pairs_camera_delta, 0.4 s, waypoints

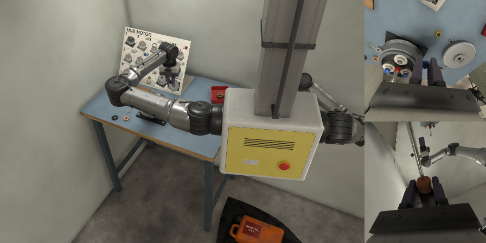R 391 -193 1492, -99 -6 12, -13 69 -71, 31. L -57 -203 1590, 4 72 69, 98 12 -18, 15. Base. Camera 1922, -4 -72 -69

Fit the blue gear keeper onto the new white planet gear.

R: position x=+0 y=+0 z=+0 rotation rx=+0.1 ry=-0.1 rz=+0.0 grip=-6 | L: position x=-70 y=+5 z=-36 rotation rx=-0.3 ry=-1.3 rz=-1.3 grip=-15
